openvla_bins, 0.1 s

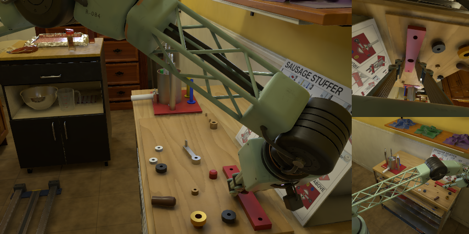R 166 167 772, -10 41 91, -99 7 -14, 37. Base. Camera 1378, -1 -91 -41

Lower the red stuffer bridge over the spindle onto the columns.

128 126 127 128 128 128 40 128 128 128
